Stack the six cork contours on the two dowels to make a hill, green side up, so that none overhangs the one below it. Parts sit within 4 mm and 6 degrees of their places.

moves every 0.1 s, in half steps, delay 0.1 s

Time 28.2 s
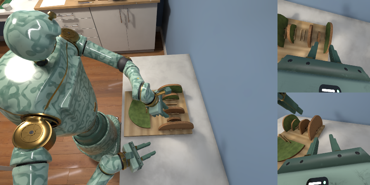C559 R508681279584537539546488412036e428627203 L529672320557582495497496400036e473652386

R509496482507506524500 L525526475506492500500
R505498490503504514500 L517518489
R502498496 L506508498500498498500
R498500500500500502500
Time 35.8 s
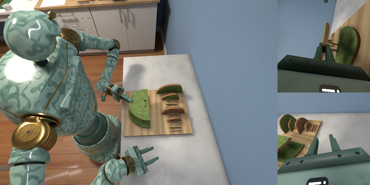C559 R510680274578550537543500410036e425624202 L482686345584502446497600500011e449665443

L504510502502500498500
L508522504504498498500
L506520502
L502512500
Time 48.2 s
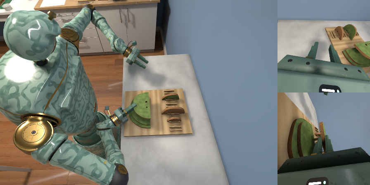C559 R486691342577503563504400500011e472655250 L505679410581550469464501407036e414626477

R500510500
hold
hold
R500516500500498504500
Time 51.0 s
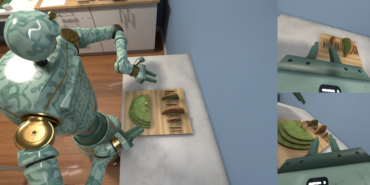C559 R495683304581513558551436443034e442638211 L520677378585553502504497400036e458645449

R526492455521516525500 L523500433503492518500
R524494457519516525500 L523502433503496520500
R522496457519516525500 L523502433501498522500
R522498459517516527500 L523504433501500524500
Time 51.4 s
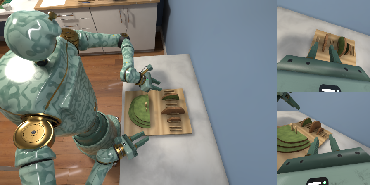C559 R501681294584520550554457428034e436634207 L525677364577563509511501401036e469648430

R520498459515516527500 L525504433499504524500
R518498459515516527500 L525506435497506524500
R518498459514516529500 L525508439497508524500
R518496459512516529500 L525512443497508522500
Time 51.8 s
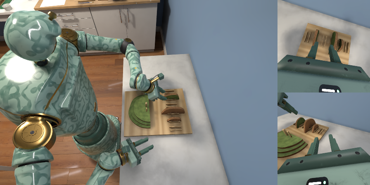C559 R506681285584532544551478417034e431629204 L530679349564576508509502400036e476645415

R516496461511514527500 L528518451495508518500
R512496465509512526500 L528524467495506510500
R510494469507510522500 L525526481496504506500
R507494482505506512500 L516516493
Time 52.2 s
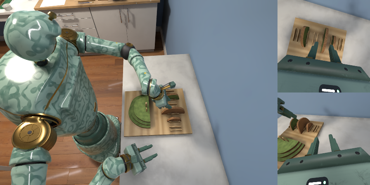C559 R509681277580546538545496411034e427625203 L536683339553585503504501400036e478643403

L506506500
hold
hold
hold
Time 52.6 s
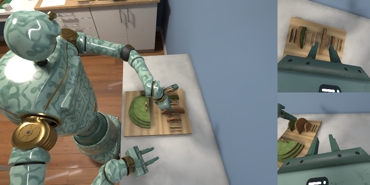C559 R510680274579549537542500409034e426624202 L538685337552586502503500400036e477644401

hold
hold
hold
L500500502
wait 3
L514522501
L528542503
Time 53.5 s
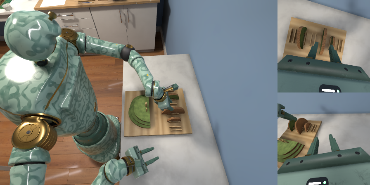C559 R510680274579549537543500409034e426624202 L538685338552585502503500400036e477644402

L528546501
L522536501
L512520501
hold
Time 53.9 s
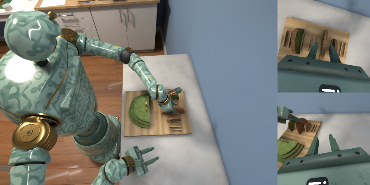C559 R510680274579549537542500409034e426624202 L544694338552586502503500400036e477647398

hold
L498500500500500500464
hold
hold
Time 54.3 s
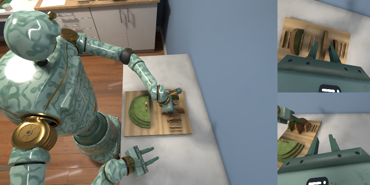C559 R510680274579549537543500409034e426624202 L545695338552585502503500400022e476647398

hold
L500496500
L500480500
L500460500500500498500
L500448502502510492500
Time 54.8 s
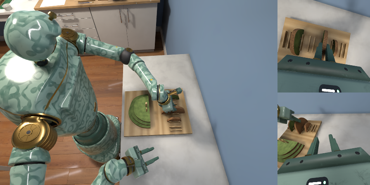C559 R510680274579549537543500409034e426624202 L545694338552585502503500400011e477647398

L498444502501520484500
L496450506503524480500
L494458506505528478500
L492466506505530478500
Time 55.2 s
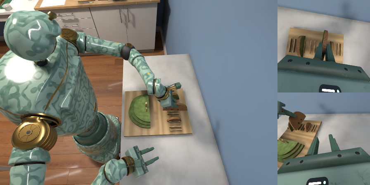C559 R510680274579549537543500410034e426624202 L544682339560580496491502400011e477644405

L490472509505530478500
L489478511507530480500
L486482509509530482500
L484484509511530481500
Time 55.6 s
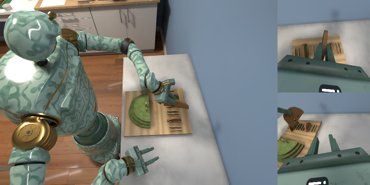C559 R510680274579549537543500410034e426624202 L542676340570570485470510405011e476643416

L480486509513530479500
L478488509515530479500
L478490509517528481500
L478492509517528483500
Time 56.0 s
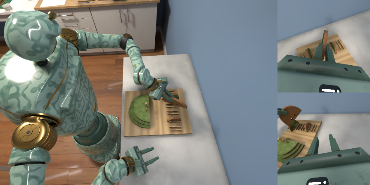C559 R510680274579549537543500410034e426624202 L539673342575561475451525416011e474642425

L476494509517526481500
L474496509519524481500
L472496507521524481500
L470498508523524479500
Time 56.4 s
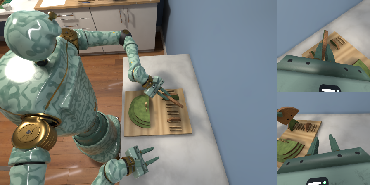C559 R510680274579549537543500410034e426624202 L534672344577554468441543432011e471641432

L470500508523522479500
L468500508521518479500
L466502508521518477500
L464502504523516475500
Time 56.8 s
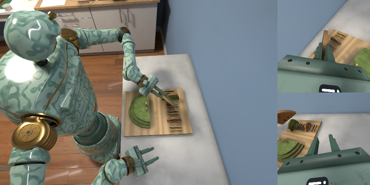C559 R510680274579549537543500410034e426624202 L527672346580548464440563451011e469640437

L464502504523516475500
L462504502521514473500
L460506502521512473500
L460506500521512471500
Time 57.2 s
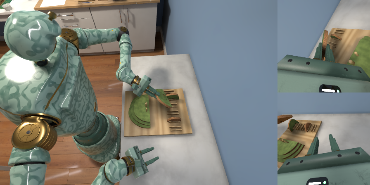C559 R510680274579549537543500410034e426624202 L519673346584539461449581470011e467642439

L458508498518512469500
L454510496516510469500
L450512495516510469500
L445516491514510467500
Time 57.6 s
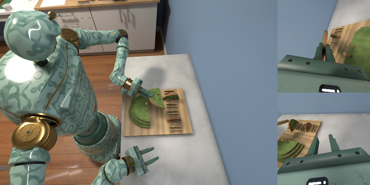C559 R510680274579549537543500410034e426624202 L510675346587525458467593487011e464647440

L443520489512510467500e491532488
L443528487510510469500
L449534485509508474500
L461540488505504484500
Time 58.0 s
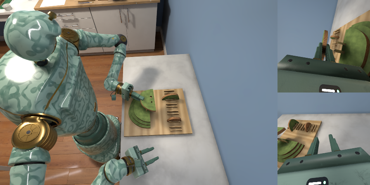C559 R510680274579549537543500409034e426624202 L498680344588509453490599499011e462654438

L476540491502502492500
L490526495
hold
hold
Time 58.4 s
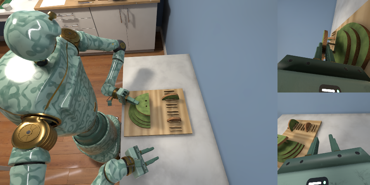C559 R510680274579549537543500409034e426624202 L492687342587502451498600502011e460661434

hold
L500508500502500498500
L502514500
L500516500
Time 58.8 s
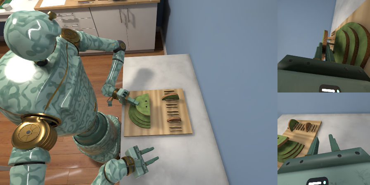C559 R510680274579549537542500409034e426624202 L492689341587502451499600503011e460661434

L500514500
L500516500
L500516500
L498510500
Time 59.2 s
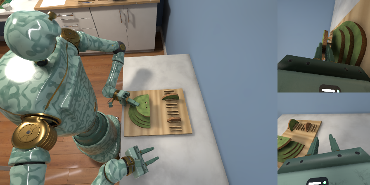C559 R510680274579549537543500409034e426624202 L492692341587502451499600502011e459663433

L498504500
hold
hold
hold
L500510500500500504500
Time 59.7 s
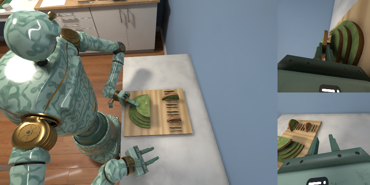C559 R510680274579549537543500409034e426624202 L492693341587502451499600502011e459663433

L498520500498500506515
L498516500498500504505
L500508500
L500504500
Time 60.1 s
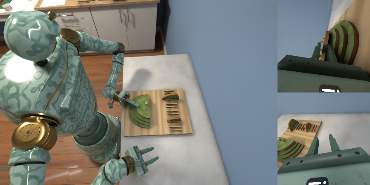C559 R510680274579549537543500409034e426624202 L492696341587504451496600502021e458664433

L496498502
L488498507
R500498504 L479498511
R505496520 L467498518
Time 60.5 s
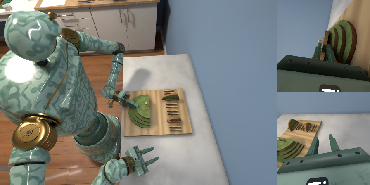C559 R511680274579549537542500409034e426624202 L491697342587505451496600502017e458664433

R512492539 L463498524
R517492555498504500500e565500521 L476486531490496507500e485496527
R519492563498506500500 L490474541481492515504
R521492567496508500500 L501470550475490521500
